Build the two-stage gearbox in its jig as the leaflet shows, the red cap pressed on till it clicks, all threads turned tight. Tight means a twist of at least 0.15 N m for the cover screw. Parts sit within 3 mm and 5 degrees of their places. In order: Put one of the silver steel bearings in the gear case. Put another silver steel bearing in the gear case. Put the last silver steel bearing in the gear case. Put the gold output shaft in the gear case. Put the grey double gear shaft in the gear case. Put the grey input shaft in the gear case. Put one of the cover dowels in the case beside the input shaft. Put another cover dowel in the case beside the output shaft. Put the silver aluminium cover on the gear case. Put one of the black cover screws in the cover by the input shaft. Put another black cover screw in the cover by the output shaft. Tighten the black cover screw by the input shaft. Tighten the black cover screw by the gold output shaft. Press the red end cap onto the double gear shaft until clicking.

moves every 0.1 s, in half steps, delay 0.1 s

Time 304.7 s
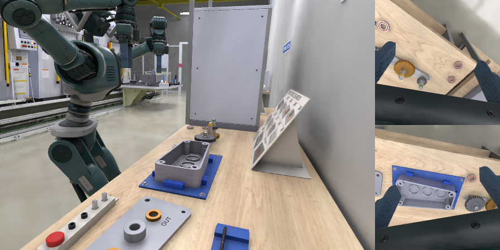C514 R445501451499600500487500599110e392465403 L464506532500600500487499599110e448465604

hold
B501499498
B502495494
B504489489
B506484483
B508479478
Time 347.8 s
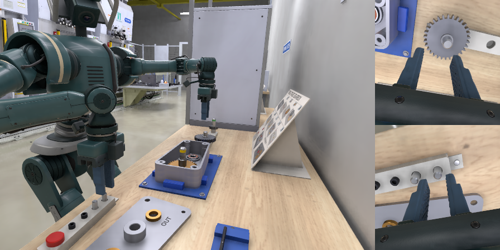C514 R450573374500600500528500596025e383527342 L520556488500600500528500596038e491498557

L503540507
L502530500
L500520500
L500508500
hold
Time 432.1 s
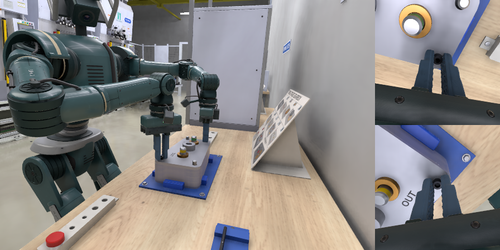C514 R480566409499600500406500465012e431521353 L517567456499600500535500594012e498501528

R498500500500608502500 L500502500500610498500
R498500500500602502500 L500502500500600498500
R498500500500564500500 L500502502500562500500
L500500502500522500500
hold
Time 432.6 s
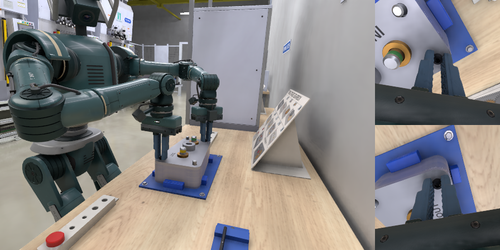C514 R480566409500600500410500543012e430523353 L517567456500600500591500540012e498502528

hold
R498500500500454502510 L500500500500454500510e500494500
R498500500500406500507 L500500500500406500507
R500500500500390500500 L500500500500390500500
R500500500500390500500 L500500500500392500500
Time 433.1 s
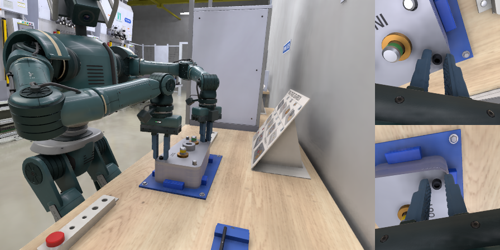C514 R479566409499600500400499499019e431521353 L517567456500600500565500576019e498501528

R502500500500390500500 L500500500500392502500
R500500500500392500500 L500500500500392502500
R500500500500392500500 L500500500500390500500
R500500500500392498500 L500500500500392500500e500494500
R500500500502392498500 L500500500500392500500
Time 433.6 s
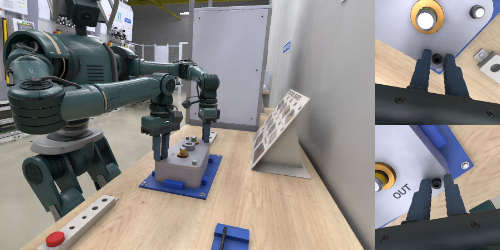C514 R479566409499600500460500408019e431518352 L517567456500600500457499590019e498501528

R500500500500390500500 L500500500500390500500
R500500500500392500500 L500500500500392500500
R502498500500392500500 L500500500500392500500
R500500500500390500500 L500500500500390500500
R500500500500392500500 L500500500500392500500
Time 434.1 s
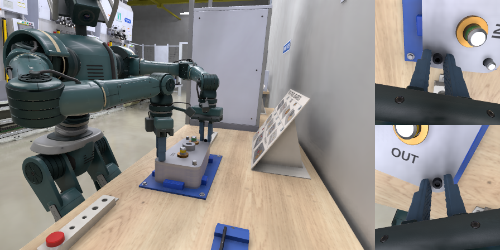C514 R479566409499600500550500414019e431516352 L517567456500600501402500519019e498501528

R500500500500392500500 L500500500500392500500e500494502
R500500500500390500500 L500500500500390500500
R500500500500390500500 L500500500500390500500
R500500500500392500500 L500500500500392502500
R500500500500392500500 L500500500500392502500
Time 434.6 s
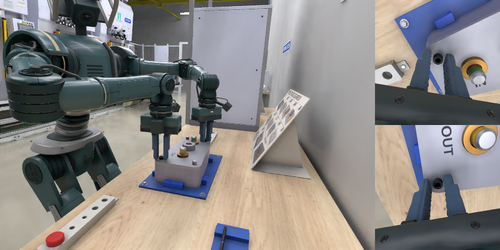C514 R479566409500600500600500500019e432514351 L517567456500600501435500424019e498501528

R500500500500390500500 L500500500500390500500
R500500500500390502500 L500500500500390500500
R500500500500392502500e502486498 L500500500500392500500
R500500500500392500500 L500500500502392500500
R500500500500406500481 L498500500502406500481e501492496
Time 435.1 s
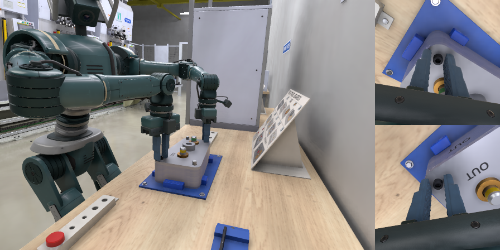C514 R480566409499600500550501587019e432511351 L517567456500600500533500405019e498501528

R500500500500484500500 L500500500500484500500
R500500500500566500500 L500500498498566500500
R500500500500602500500 L500500500500602500500
R500500500500610500500 L500500500500610500500
R500500498500610500500 L500500500500610500500
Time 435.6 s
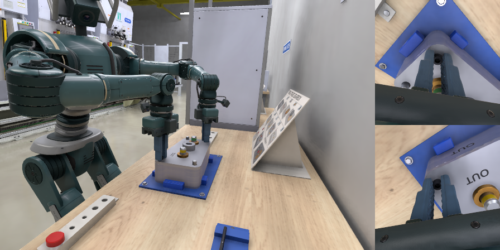C514 R479566409499600500572501570012e432513351 L517567456500600500506500400012e498501528

R500500498500610500500e496502497 L500500500500608500500
R500500498500610500500 L500500500500608500500
R498500498498608500500 L500500500498610498500
R498500498498608500500 L500500500498610500500
R498500498500610500500 L500500502500608500500
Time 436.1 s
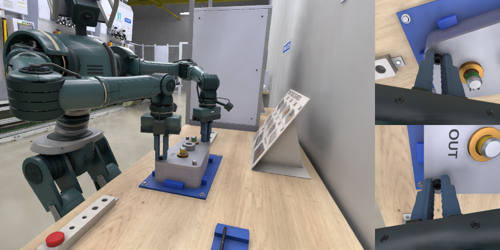C514 R480566409499600500596501473012e432514351 L517567456500600500416500445012e498501528

R498500498500610500500 L500500502500608500500
R498500498500608502500 L500500500500608498500e500494500
R498500498498608502500 L500500500500608498500
R496500499498608502500 L500500500500610500500
R496500499500608500500 L500500500500610500500
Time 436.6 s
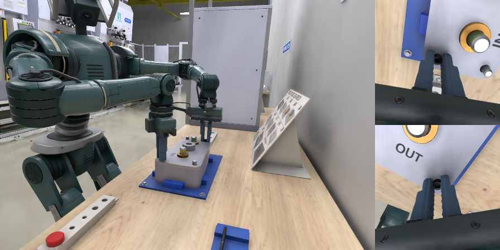C514 R480566409499600500525500403012e431517352 L517567456500600500411500545012e498501528

R496500499500608500500e500502500 L500500500500608500500
R496500499500610502500 L500500500500608500500
R496500499500610502500 L500500500500610498500
R496500499500608502500 L500500500498610498500
R496500499500608502500 L500500500498608500500
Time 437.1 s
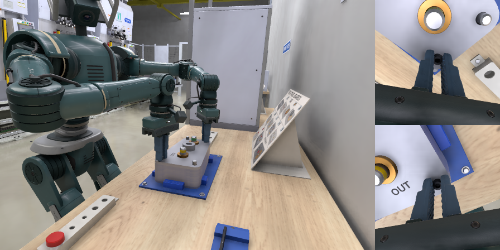C514 R480566409500600500428500430012e431519352 L517567456500600501494499600012e498501528

R498500500500608502500e500506502 L500500502500608500500e500494500
R498500500500608502500 L500500502500608500500
R498500500500610500500 L500500500500608500500
R498500500500602500500 L500500500500602500500
R498500500500562502500 L500500500500564498500
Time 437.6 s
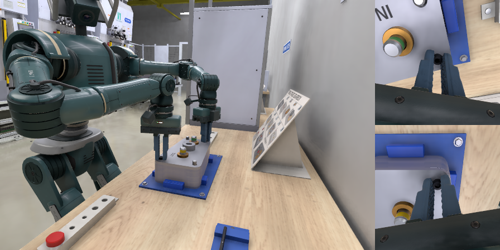C514 R480566409500600500403500526012e430522353 L517568456499600500583500556012e498501528

R498500500500520502500
R498500500500504500500
L500500502500500500500
hold
hold
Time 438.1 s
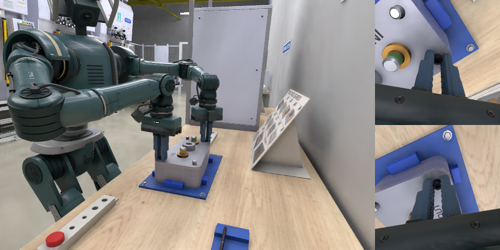C514 R480566409499600501410499543011e430523353 L517568456500600500592500540012e498501528

R498500500498498500510 L500500502500500500510
R498500500500498500508 L500500502500500500507
R500500502500500500500
R502500500
R502500500500492500500 L500500498500494500500
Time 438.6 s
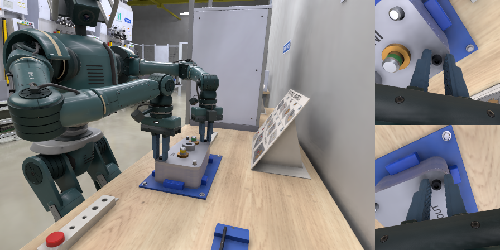C514 R479566409499600500410499543019e430523353 L517568456500600500592500540019e498501528

R500500500500452500500 L500500498500464500500
R500500500500412500500 L500500500500432500500
R500498500500396500500 L500500500500418500500
R500500500500394500500 L500500500500416502500
R500500500500392500500 L500500500500416502500
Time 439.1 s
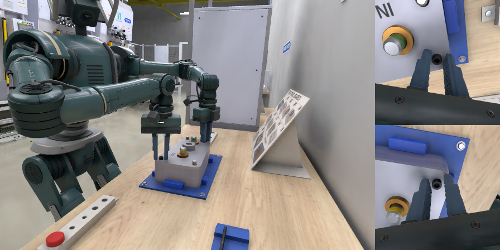C514 R479566409499600500405499469019e431520353 L517568456500600500553500585019e498502528

R500500500500390500500 L500500500500416500500
R500500500500392500500 L500500500500416500500e500494500
R500500500500392500500 L500500500500416500500
R500500500500392500500 L500500500500416500500
R500500500502392500500 L498500500500416502500
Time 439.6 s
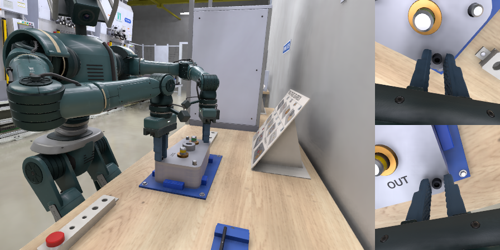C514 R479566409499600500478500402019e431517352 L517568456500600500476500597019e498501528

R500498500502392500500 L500500500500414502500
R500500500500392500500 L500500500500414500500
R500500500500392500500 L500500500500416500500
R500500500500392500500 L500500500500416500500
R500500500500392500500 L500500500500416500500e500496500
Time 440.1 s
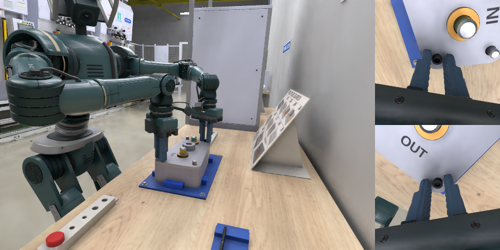C514 R479566409499600500573501432019e431515352 L517568456500600500413500549019e498502528

R500500500500398500500 L500500500500422500500
R500500500500438500500 L500500500500452500500
R500500500
hold
R500500500500500500481 L500500500500500500481
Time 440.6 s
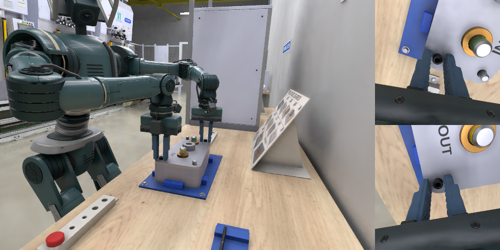C514 R479566409499600500596501474019e432514352 L517568456500600500401500513019e498501528

hold
hold
hold
R500500500500508500500 L500500500500508500500
R500500500500546500500 L500500500500542500500
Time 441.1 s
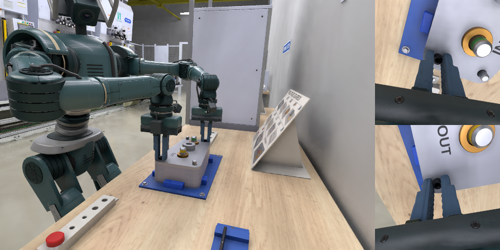C514 R480566409499600500596501472012e432514352 L517568456500600500401500515012e498501528

R498500500500586500500 L500500500500578500500
R500500500500604500500 L500500500500594500500
R500500500500608500500 L500500500500596500500
R500500500500608500500e500504500 L500500500500596500500
R500500500500608500500 L498500500500596500500e500496500
